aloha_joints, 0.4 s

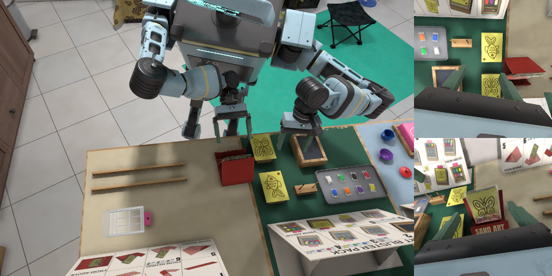R joints 129 -7 -111 126 -153 96 120, 399 113 116, 82 34 -46, 38 -92 1, 106. L joints 102 65 -50 134 -98 107 70, 426 303 183, 30 5 -95, 14 -99 -1, 74. Torso joints 365. Base. Camera 946 73 969, -52 -6 -85, -21 98 6
[1.772, 1.139, -0.881, 2.337, -1.707, 1.863, 1.224, 0.67, 2.252, -0.119, -1.941, 2.200, -2.665, 1.670, 2.086, 0.96, 0.365, 0.000, 0.000, 0.000]

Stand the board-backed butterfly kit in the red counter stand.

[1.771, 1.140, -0.882, 2.338, -1.708, 1.862, 1.224, 0.67, 2.288, -0.133, -1.936, 2.227, -2.627, 1.685, 2.119, 0.96, 0.365, 0.000, 0.000, 0.000]
